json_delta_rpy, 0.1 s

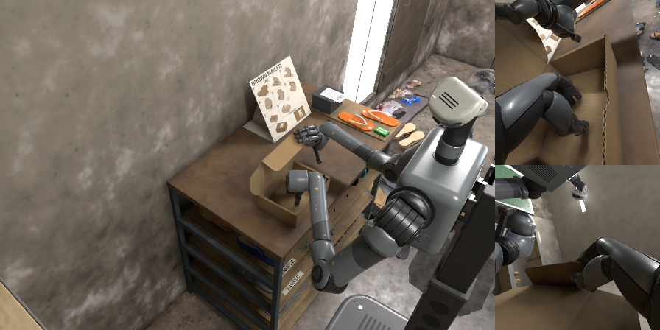R 550 -100 226, 36 90 26, -58 0 81, 0, tips 18 40 122, 24 55 125, 6 51 124, -13 48 121. L 492 -20 18, 0 0 -100, -55 84 0, 47, tips 16 -14 123, 26 -77 124, 6 -77 124, -15 -78 121. Base. Camera -35 1011 1249, 44 -59 -68, -80 -59 0

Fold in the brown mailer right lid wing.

{"right": {"position": {"x": 0.3, "y": 0.1, "z": 0.6}, "rotation": {"roll": 0.1, "pitch": -0.2, "yaw": -0.1}}, "left": {"grip": 0.33}}
